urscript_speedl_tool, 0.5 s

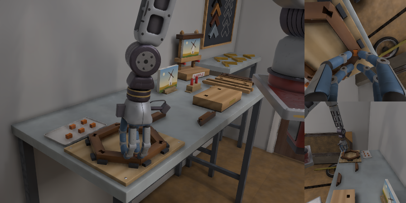R -35 381 638, -7 100 -3, 38 0 -93, 14, tips 18 -15 147, 18 15 147, -18 10 146, -18 -11 146. Base. Camera 1252, 2 35 94, 100 -5 0

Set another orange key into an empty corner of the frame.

speedl(in_tool([-0.024, -0.042, -0.036, -0.01, 0.00, -0.07]), a=5)
rq_move(214)
set_thumb([0.000, -0.006, -0.002])
set_index([0.000, 0.004, -0.002])
set_middle([0.000, 0.011, 0.000])
set_ring([0.000, -0.011, 0.002])
set_base([0.000, 0.000, 0.000])
